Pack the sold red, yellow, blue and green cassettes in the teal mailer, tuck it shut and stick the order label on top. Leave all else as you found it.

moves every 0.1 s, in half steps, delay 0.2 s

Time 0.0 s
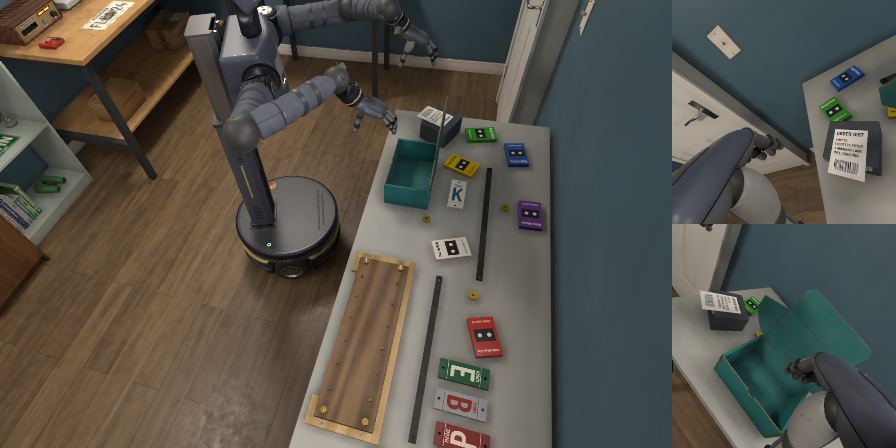C553 R510721507500600500600500506096t515488623i521606624m504606625r487607622l472604602e425673453 L554720590500600500400500494096t515512623i521394624m504394625r487393622l472396602e496701657

hold
R499494490500502498500
R497486472498508496500
R496472445497514494500
R494458421497522490500e441496504
R492450403495526487500e428478515
R491446395493528487500
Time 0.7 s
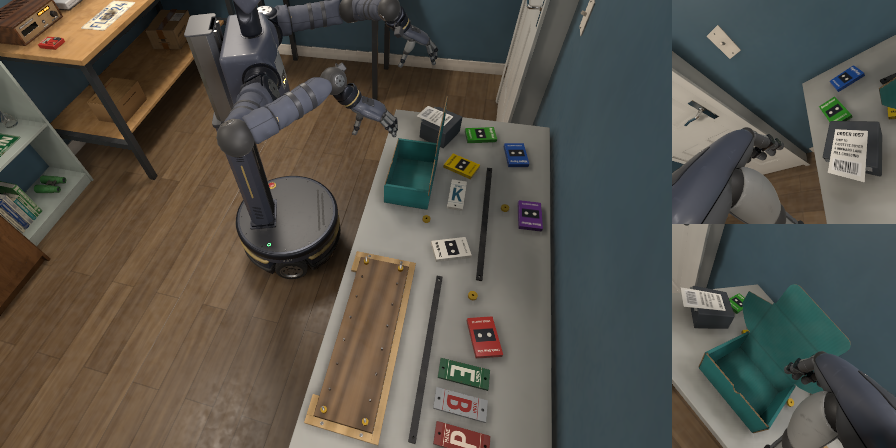C553 R510717499504600499600496498096t515488623i521606624m504606625r487607622l472604602e420675452 L554720590500600500400500494096t515512623i521394624m504394625r487393622l472396602e496701657

R493444391493530487500
R493444391495530485500
R493446391495530485500
R493444389493530485500
R493444391493530485500
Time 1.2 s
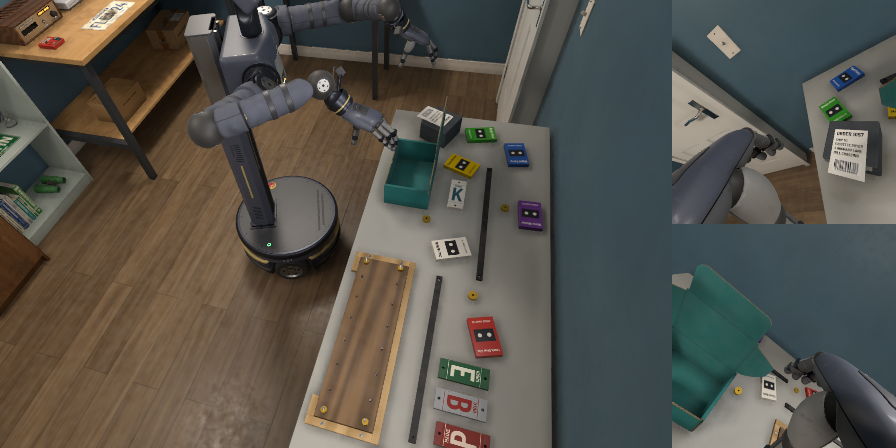C553 R508702469516598492594483471096t515488623i521606624m504606625r487607622l472604602e402671456 L554720590500600500400500494096t515512623i521394624m504394625r487393622l472396602e496701657

R493444391493530485500
R495446393493530487500
R494448397493528487500e501486506
R495456415495524489500
R496468439497518492500
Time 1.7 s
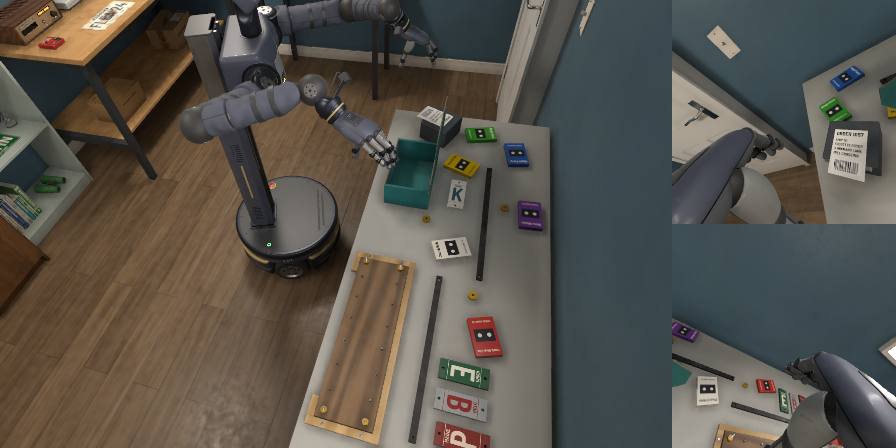C553 R507686438525595481579469447096t515488623i521606624m504606625r487607622l472604602e397669458 L553720590500600500400500494096t515512623i521394624m504394625r487393622l472396602e496701657

R499482466499510494500
R499494488498504498500
R500498498
hold
R500500502
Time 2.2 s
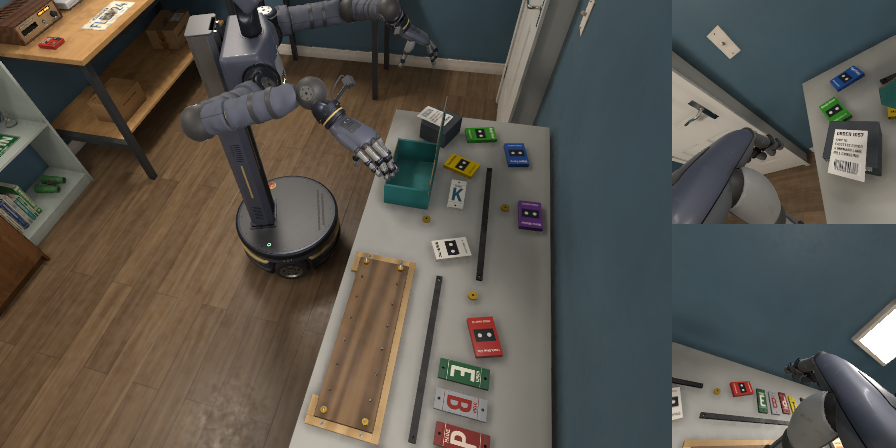C553 R506681426528593477571464439096t515488623i521606624m504606625r487607622l472604602e398667459 L554720590500600500400500494096t515512623i521394624m504394625r487393622l472396602e496701657

hold
L500496500t500496501i500504501m500504500r500504500l500503502
L500482500m500505500r500505500
L498462500t500496501i500506501m500505500r500505500l500503502e498464502
L498432500t500495500i500504500m500505500r500505500l500504502e496434498
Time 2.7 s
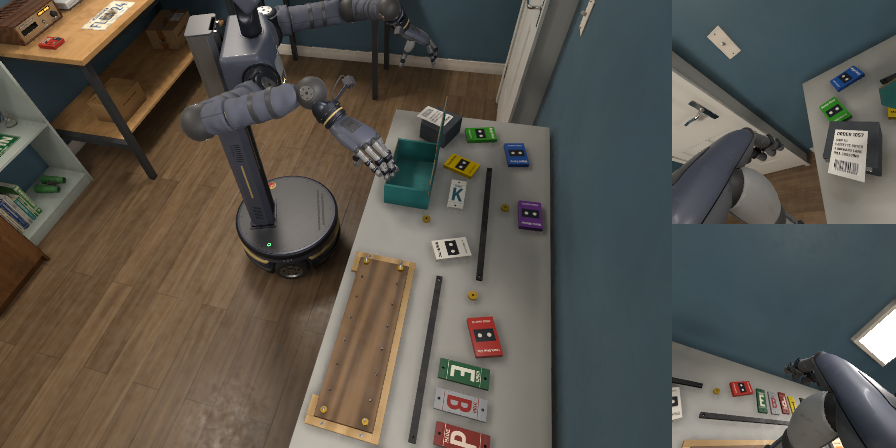C553 R507681426527593476571464439096t515488623i521606624m504606625r487607622l472604602e398667459 L554719590500600500400500494096t515510624i521397625m504396625r488396622l472397603e496701657

L500404502t500490502i500504501m500502500e493418491
L500394500t500498500i500501500m500502500r500502500l500501501e490418483
L500400500e488428479
L498422500e488446483
L500448500e489460489
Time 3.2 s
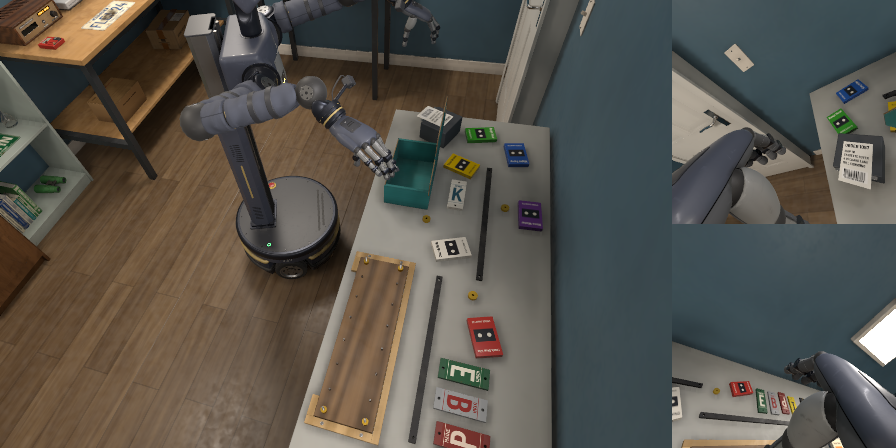C553 R506681426528593476571464439096t515488623i521606624m504606625r487607622l472604602e398667459 L553697590500600500400500494085t515502625i521403626m504401625r488402622l472401605e495684655

L500476500e492476495
Le498494500
hold
hold
hold
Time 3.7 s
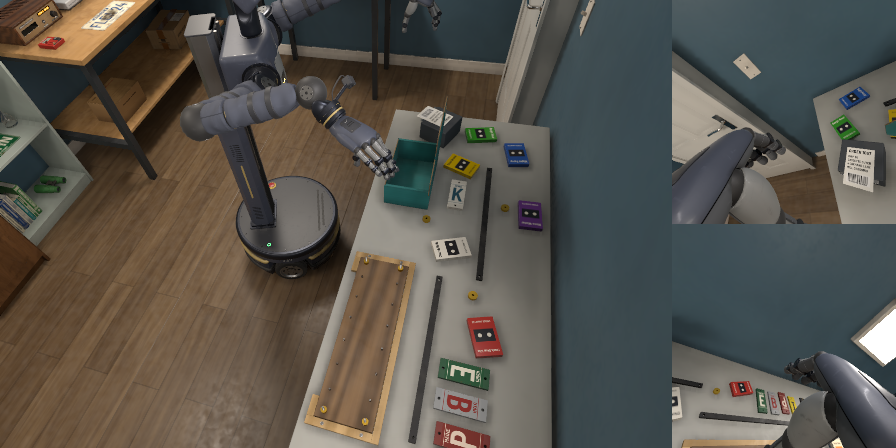C553 R506680426527593476571464439096t515488623i521606624m504606625r487607622l472604602e398667459 L553687590500600500400500494087t515504624i521403626m504402625r488402622l472403606e493675652

B500500495
B500500486
L500500500 B500500475
R496500498 B500500465
L498498496 B500500457
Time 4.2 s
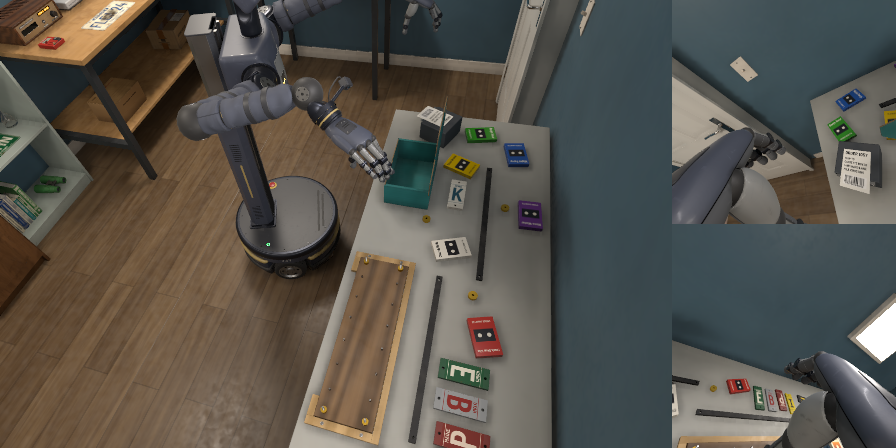C553 R502680423527593475569464438096t515488623i521606624m504606625r487607622l472604602e396667459 L554687587500600500400500497087t515504624i521403626m504402625r488402622l472403606e494675650

R496500498 B500500449
B500500442
L500500500 B500500435
R498498500 B500500430
L498500498 B500500426
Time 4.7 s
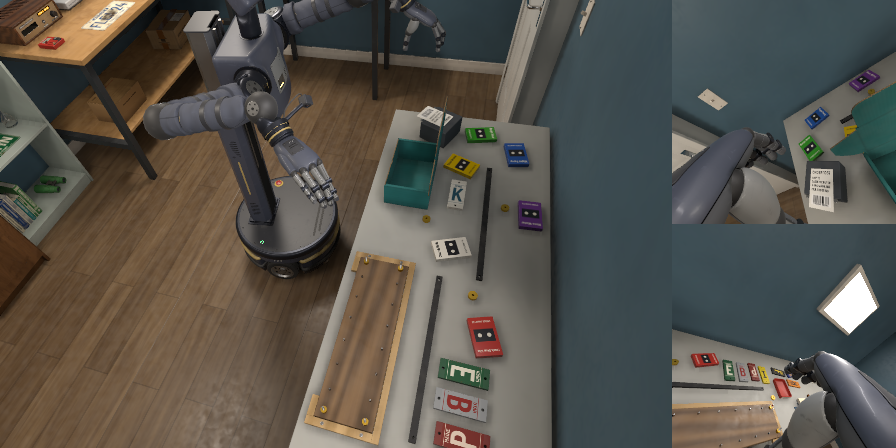C553 R469681407522593471556464426096t515488623i521606624m504606625r487607622l472604602e374667462 L551687557500600500401500516087t515504624i521403626m504402625r488402622l472403606e504675633

R498500500 B500500423
R498500500 B500500421
B500500421
B500500422
B500500424
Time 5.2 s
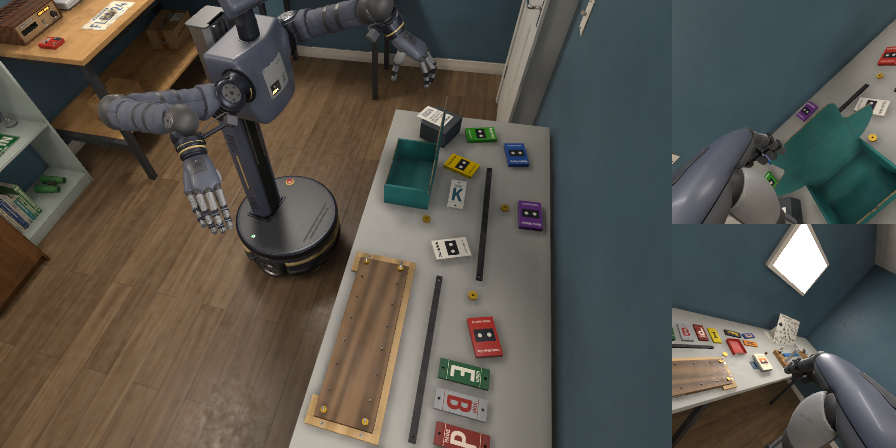C553 R414680394512593466532464413096t515488623i521606624m504606625r487607622l472604602e340667474 L536687514500600500410500543087t515504624i521403626m504402625r488402622l472403606e513675601

B500500427
B500500432
B500500438
B500500445
L502500502 B500500452
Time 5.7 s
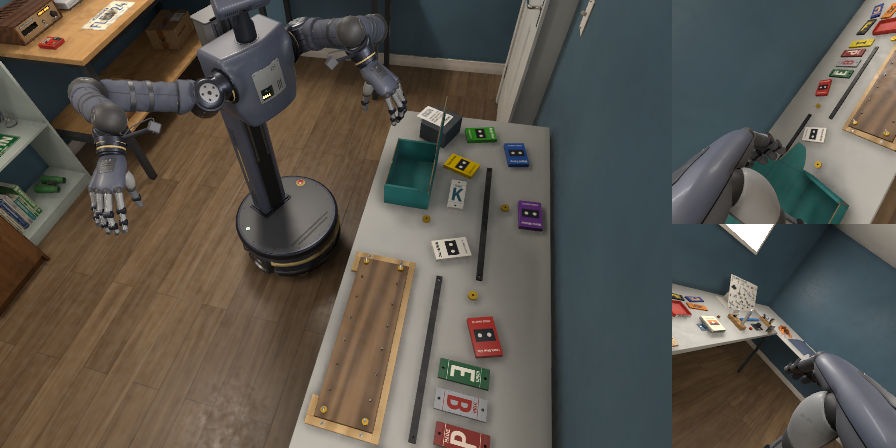C553 R361681398503593464507464407096t515488623i521606624m504606625r487607622l472604602e311667496 L511687480500600500426500567087t515504624i521403626m504402625r488402622l472403606e513675569

R504500500 B500500460
L504500502 B500500470
R504498500 B500500480
L504500502 B500500489
R504498500 L504500502 B503500497
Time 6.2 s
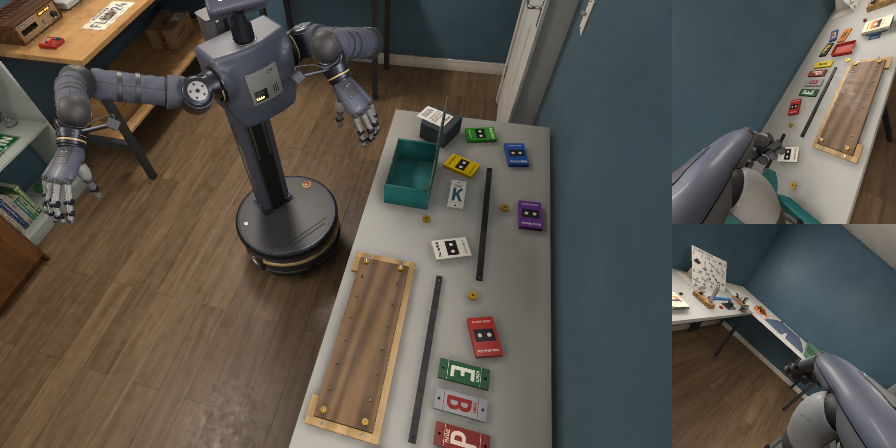C553 R332681406497593464492464407096t515488623i521606624m504606625r487607622l472604602e297667513 L493687464500600500437500578087t515504624i521403626m504402625r488402622l472403606e509675550

B511500500
B522500501
B534500500
R507504493 B544500500
B552500499
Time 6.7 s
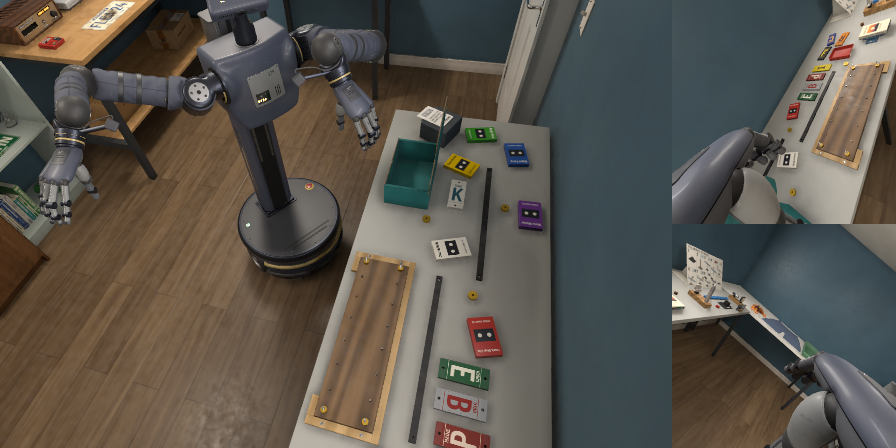C553 R334680403497593464491463407096t515488623i521606624m504606625r487607622l472604602e298667511 L496687459500600500438501578087t515504624i521403626m504402625r488402622l472403606e511675544

B558500499
B563500499
B564500499
B564500499
B561500499
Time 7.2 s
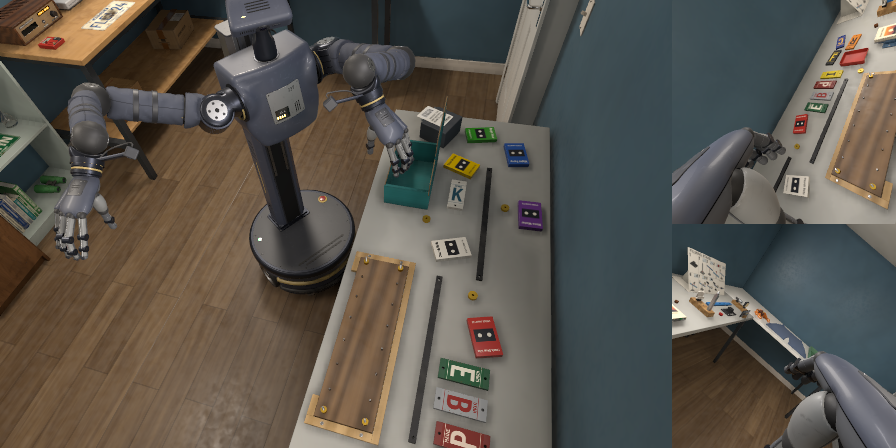C553 R353680378496593464491464407096t515488623i521606624m504606625r487607622l472604602e316667488 L515687433500600500438500578087t515504624i521403626m504402625r488402622l472403606e529675521

B556500499
B548500499
B539500500
B529500500
B518500500
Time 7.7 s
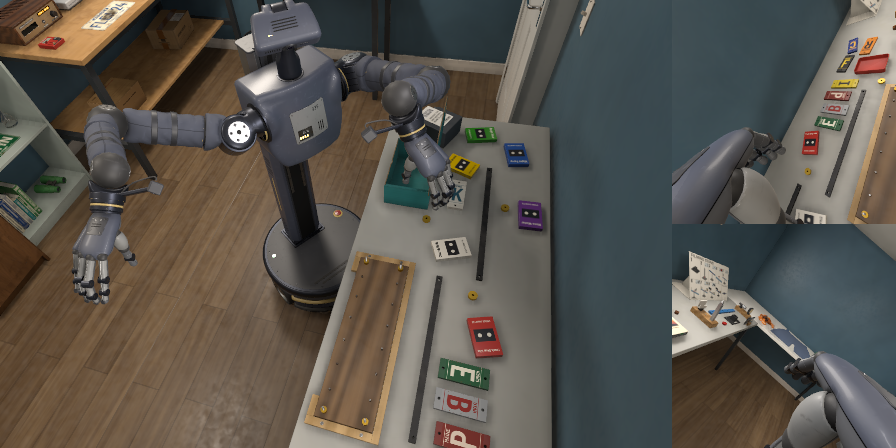C553 R372681353496593464491464407096t515488623i521606624m504606625r487607622l472604602e336667463 L534688408500600500438500579087t515504624i521403626m504402625r488402622l472403606e549675495

B507500501
B500500508
B499500521
R502498502 L502498504 B500500537
B500500550
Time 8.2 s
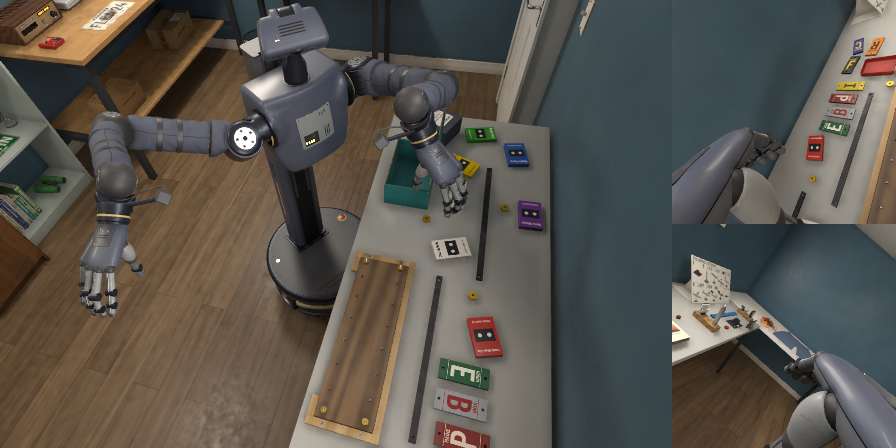C553 R378681348497593464492464407096t515488623i521606624m504606625r487607622l472604602e342667456 L539687405500600500437500578087t515504624i521403626m504402625r488402622l472403606e554675489

R510500497 L510504499 B500500559
R506498501 B500500566
B500500570
L498498504 B500500572
B500500570
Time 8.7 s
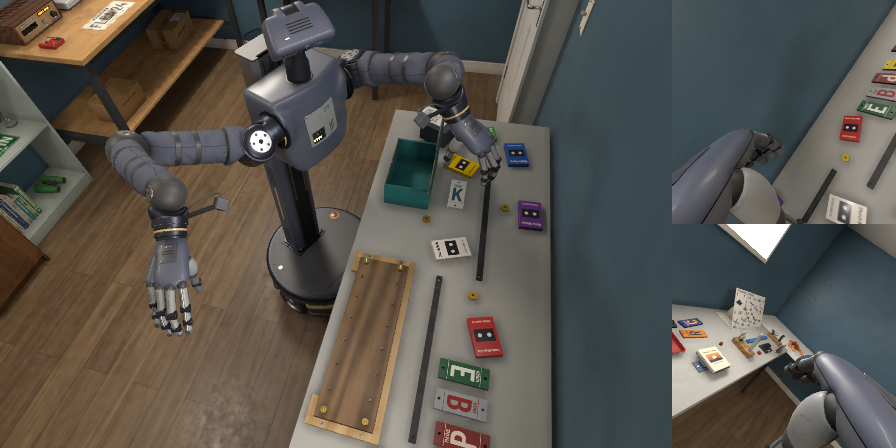C553 R419680337504593464512464408096t515488623i521606624m504606625r487607622l472604602e358667436 L564687428500600500422500562087t515504624i521403626m504402625r488402622l472403606e560675511

B500500566
B500500559
B500500550
R496500500 B500500538
R496500500 L498500498 B500500524
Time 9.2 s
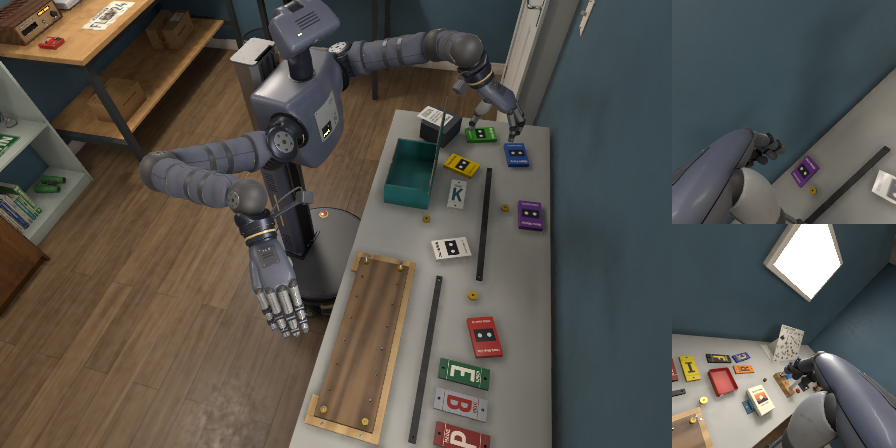C553 R467680336513593466535464413096t515488623i521606624m504606625r487607622l472604602e384667416 L585687460500600500409500541087t515504624i521403626m504402625r488402622l472403606e560675541

R496500498 L498500496 B500500510
R494500497 L496500496
hold
hold
hold
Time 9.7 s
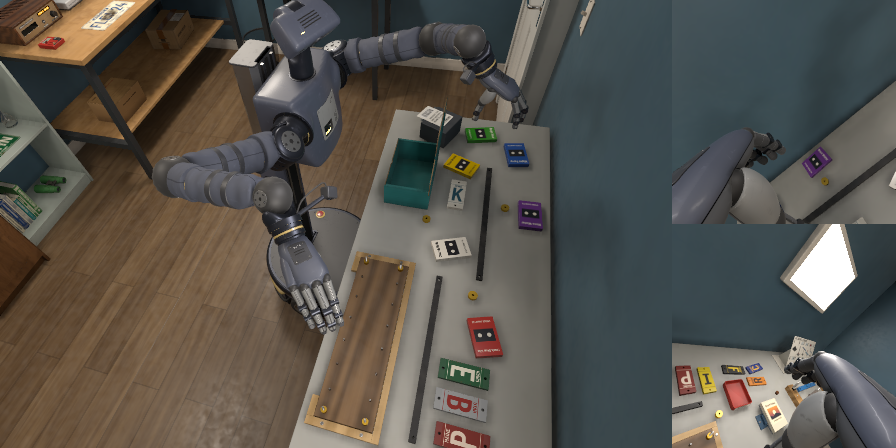C553 R478680337515593467540464416096t515488623i521606624m504606625r487607622l472604602e393667412 L588687468500600500406500535087t515504624i521403626m504402625r488402622l472403606e558675550

hold
L511514513500498500500
L521528528500496500500
L539550548500494500500
L556568564500492500500
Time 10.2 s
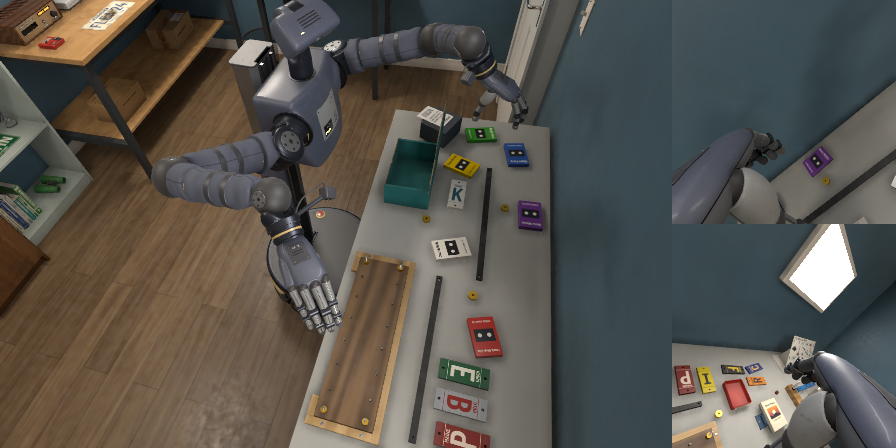C553 R478681337515593467540464416096t515488623i521606624m504606625r487607622l472604602e393667412 L590690470500600500406500534087t515504624i521403626m504402625r488402622l472403606e559676551

L563578575500490502500
L563580577500490500500
L561580575500490500500e510546575
L563580575500490500500
L563578577500490500500
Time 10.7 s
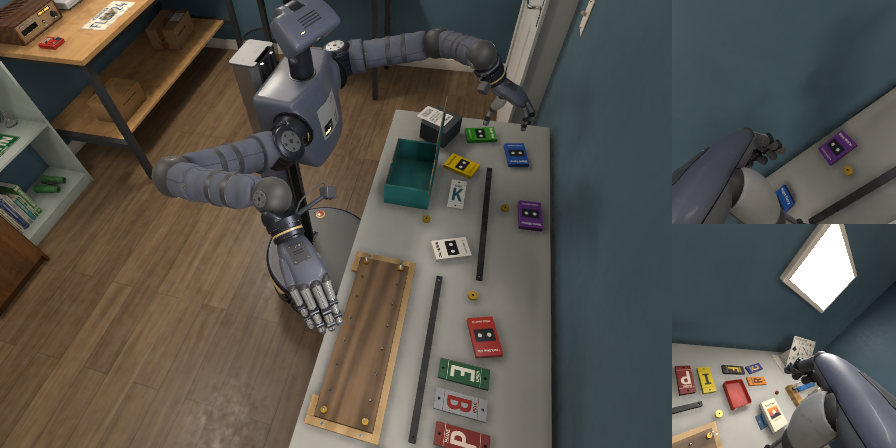C553 R478680337515593467540464416096t515488623i521606624m504606625r487607622l472604602e393667412 L605709489500600500404500527087t515504624i521403626m504402625r488402622l472403606e565689567

L563580577500490500500
L563580577500488500500
L563580575500488500500
L563580575500490500500e492532543
L563580575500490500500e490528539
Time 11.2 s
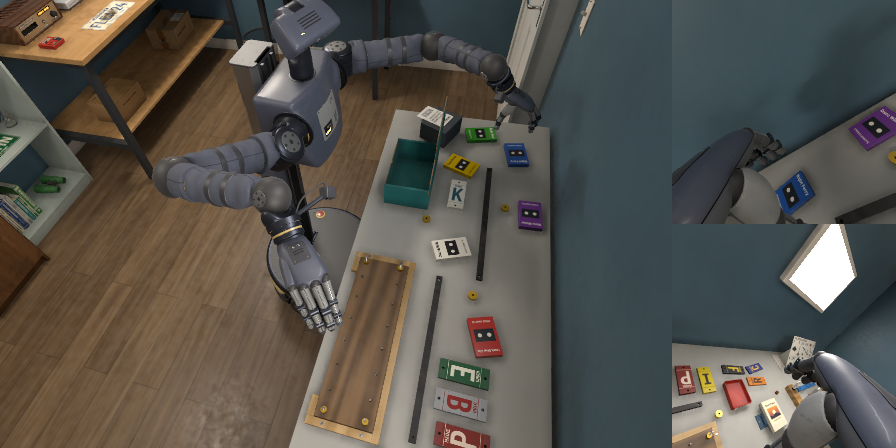C553 R478680337515593467540464416096t515488623i521606624m504606625r487607622l472604602e393667412 L622731510500600500401500516087t515504624i521403626m504402625r488402622l472403606e565701584

L561578575500490498500
L557574570500490498500
L545554553500492500500
L529534533
L513516515500498498500
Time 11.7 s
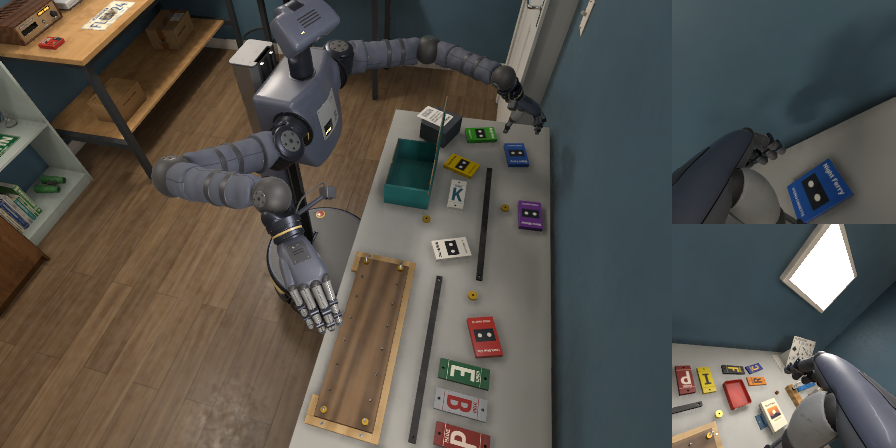C553 R478680338515593467540464416096t515488623i521606624m504606625r487607622l472604602e393667412 L639753530499600500400499507087t515504624i521403626m504402625r488402622l472403606e563710594

hold
hold
hold
L499520494
L499544488500502500500
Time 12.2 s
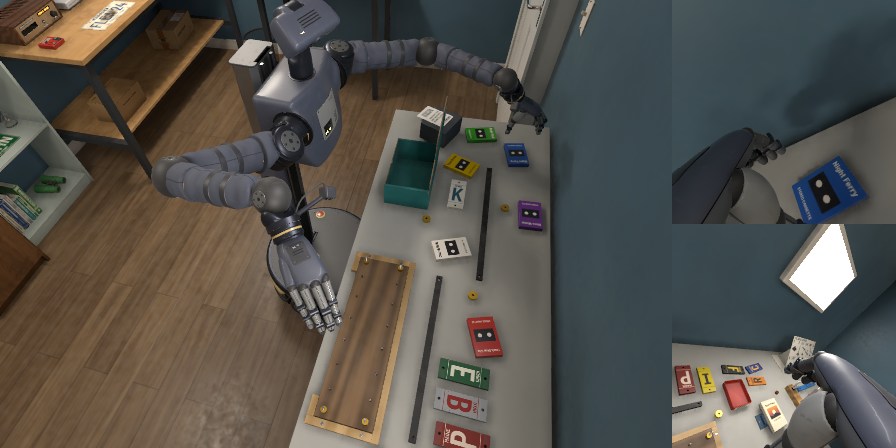C553 R478680337515593467540464416096t515488623i521606624m504606625r487607622l472604602e393667412 L641756533500600500400500506087t515504624i521403626m504402625r488402622l472403606e562712594

L497568486
L497580486500502500500e497530488
L499576490e497526488
L500560496498502500500t500496500i500503500m500504500r500504500l500504502
L498542500t500488500i500511500m500512500r500512500l500511503
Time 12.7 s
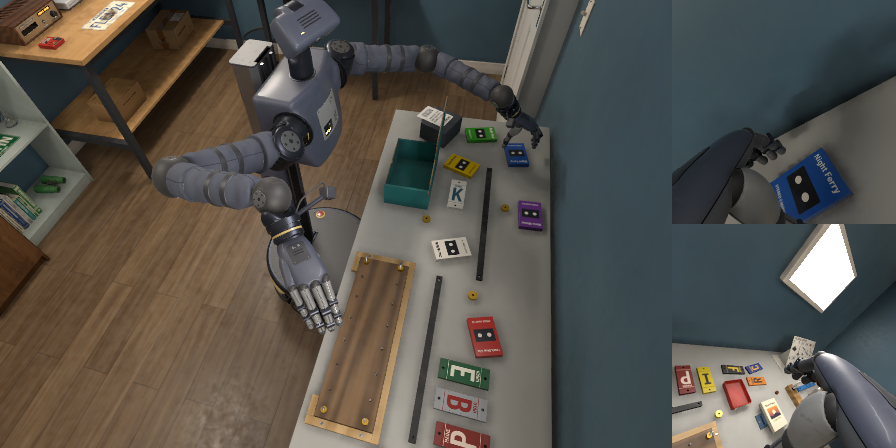C553 R478680337515593467540464416096t515488623i521606624m504606625r487607622l472604602e393667412 L641772530500600500400500508087t515504624i521403626m504402625r488402622l472403606e562718592

L500524500t500488500i500511500m500512500r500512500l500511503
Lt499489500i500510500m500512500r500512500l500508501
Lt500498500i500499500m500499500r500504500l500501500
Lt500490500i500502500m500500499r500501500
Lt500481499i500506500m500502499r500501500
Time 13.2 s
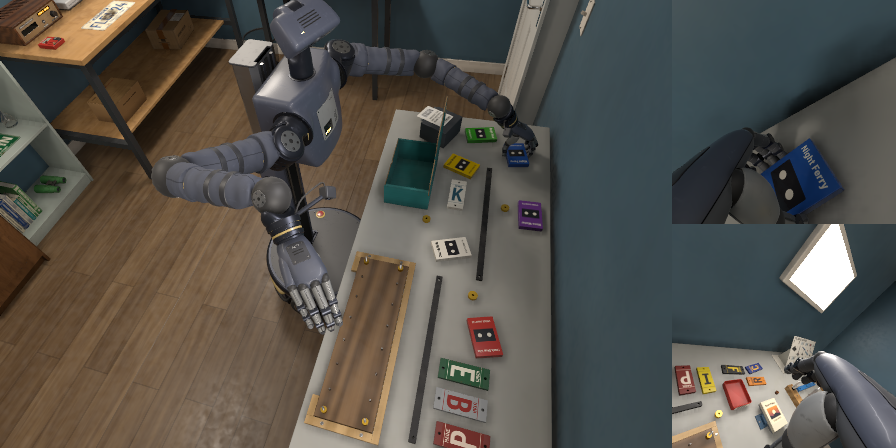C553 R478680337515593467540464416096t515488623i521606624m504606625r487607622l472604602e393667412 L641779529500600500400500508066t515495624i521414626m504414625r488415622l472416609e561722591

Lt500479499i500509500m500505500
Lt500479499i500511500m500508500l500501500
Lt500479498i500512499l500502500
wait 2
Li500511500
hold
L500492500
L500478500
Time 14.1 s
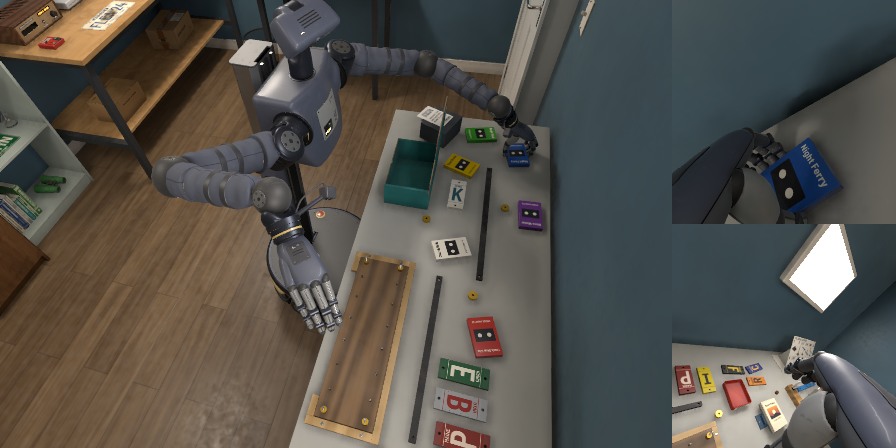C553 R478680337515593467540464416096t515488623i521606624m504606625r487607622l472604602e393667412 L641779529500600500400500508065t516493625i521413625m504413625r487413622l472416609e561722591

L500454500
L498432502
L491416507500502500500
L480414514500506500500e499460534
L455432532500516500500
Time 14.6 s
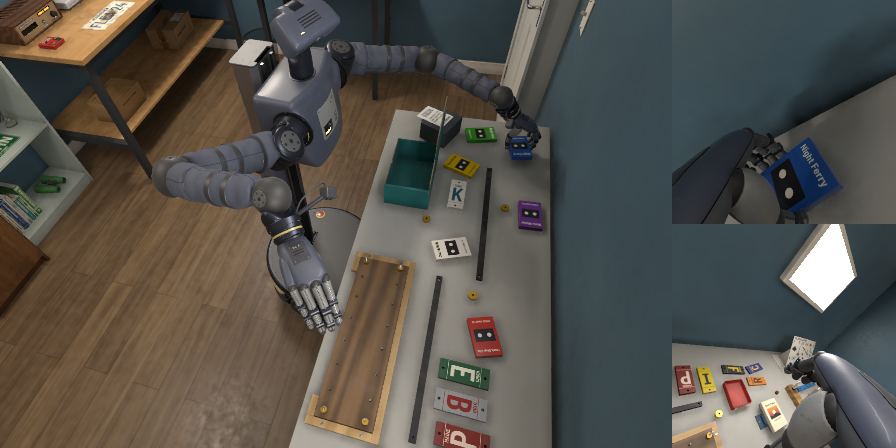C553 R478680337515593467540464416096t515488623i521606624m504606625r487607622l472604602e393667412 L641768529500600499400500508065t516493625i521413625m504413625r487413622l472416609e562719592

L431454549502526500500
L411472563500534502500
L400480570500538502500
L396482572500538500500
L396484572500538502500
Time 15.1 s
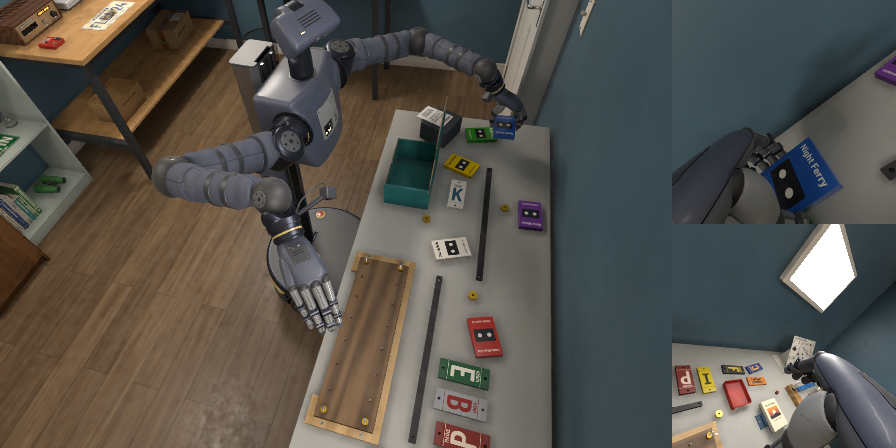C553 R478680337515593467540464416096t515488623i521606624m504606625r487607622l472604602e393667412 L623753541500600500405500530065t516493625i521413625m504413625r487413622l472416609e555712612

L395484568500538502500
L393486563500538502500
L388492555500538502500
L383496546500538502500
L379498540500538502500
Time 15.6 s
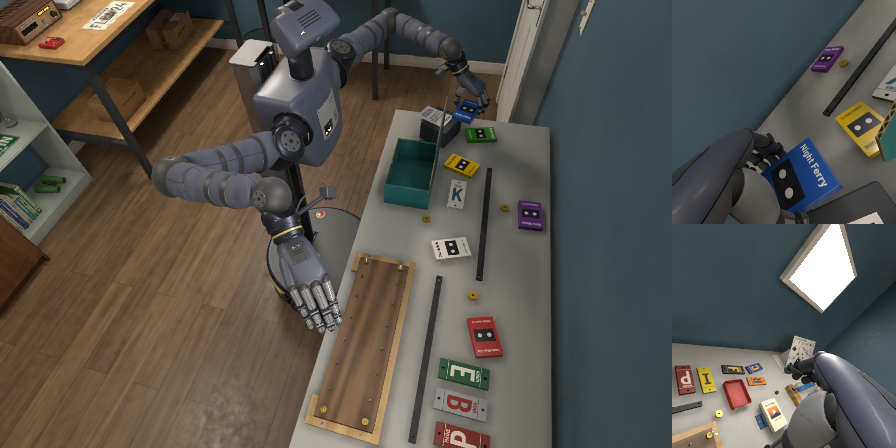C553 R478680337515593467540464416096t515488623i521606624m504606625r487607622l472604602e393667412 L594749560501600500421500561065t516493625i521413625m504413625r487413622l472416609e533706639

L380500536500538502500e397462544
L382500532500538502500t499479498r501503500e396466534
L389500523500538502500e407474523
L410500491500540502500e455488509
L436500453498540502500e514508497
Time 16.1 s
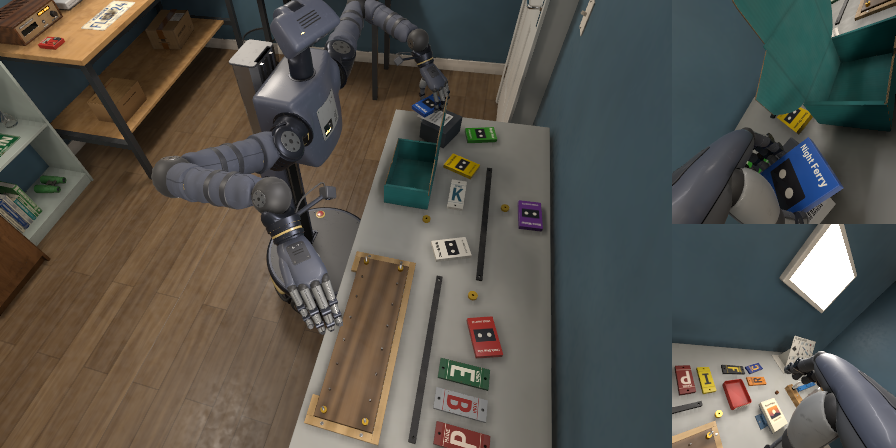C553 R478680337515593467540464416096t515488623i521606624m504606625r487607622l472604602e393667412 L562749570501600500448500585065t516493625i521413625m504413625r488413622l472416609e504696653

L465502414500538502500
L483502386500538502500
L488502376500538502500
L489498374500536500500
L489498374500536500500
